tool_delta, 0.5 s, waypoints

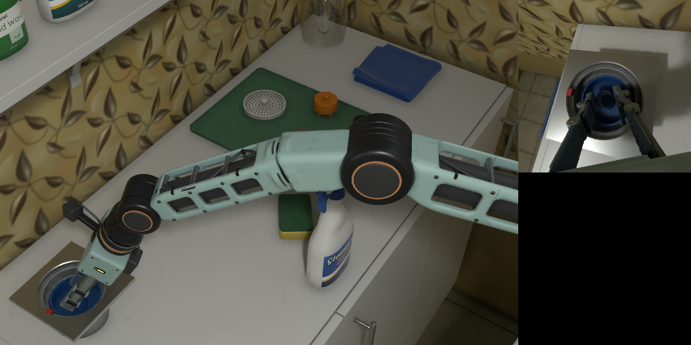R -322 1007 737, -52 85 7, 17 2 99, 33. Base. Camera 1078, -1 70 71, 100 1 0

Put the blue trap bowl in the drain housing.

R489500517499500501510
